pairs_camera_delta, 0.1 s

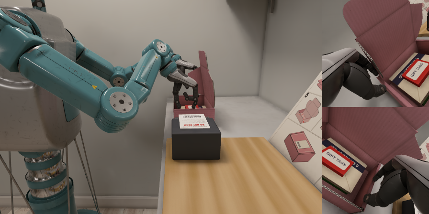R 95 -8 754, 5 94 34, 99 -1 -11, 23, tips 14 21 125, 15 74 126, 7 44 74. L 144 -103 957, 17 99 -3, -90 17 41, 16, tips 15 -26 124, 15 -69 125, 6 -44 74. Base. Camera 1118, -4 -96 -28

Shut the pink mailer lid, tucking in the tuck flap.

R: position x=-1 y=+13 z=+2 rotation rx=-0.5 ry=+0.1 rz=+0.5 grip=-1 thumb thumb_x=+4 thumb_y=-1 thumb_z=+0 index index_x=+0 index_y=-2 index_z=-1 middle middle_x=+0 middle_y=+0 middle_z=+0 | L: position x=+1 y=+6 z=-10 rotation rx=+1.2 ry=+2.6 rz=+0.7 grip=-2 thumb thumb_x=+0 thumb_y=-1 thumb_z=+0 index index_x=+0 index_y=+1 index_z=+0 middle middle_x=+0 middle_y=+0 middle_z=+0 | base forward=+0 left=+0 turn_left=+0.0
